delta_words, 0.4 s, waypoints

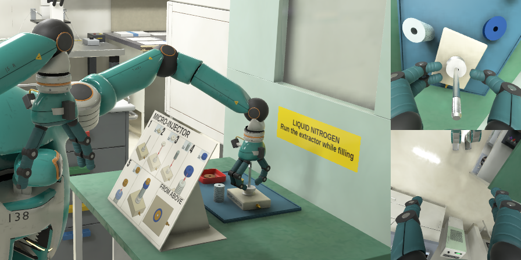R -238 371 1074, 0 100 0, 60 0 80, 126, tips 0 -75 146, 12 74 147, -12 74 147. L 181 637 1751, -2 100 3, 78 0 62, 46, tips 0 33 130, 12 -31 131, -12 -31 131. Base. Camera 696, 1 26 97, 100 -3 0

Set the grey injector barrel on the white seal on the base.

R right 0 L left 2 up 79 tipnear 1 ccw 1 tipright 1 open 1t500500500i500501499m500499500 B500500500
